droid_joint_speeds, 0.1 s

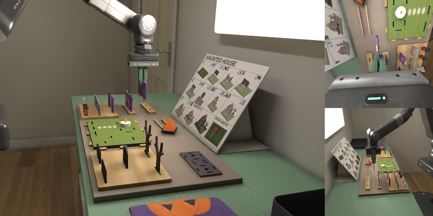R joints -4 47 71 0 62 103, 643 -27 147, 0 0 -100, -99 17 0, 3. Torso joints 477. Base. Camera 165 -1072 366, 46 85 -26, 88 -47 4

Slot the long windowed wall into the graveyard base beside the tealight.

[0.31, -0.18, 0.43, 0.00, -0.25, -0.31, 1.00, 0.000, 0.000, 0.000, 0.00]
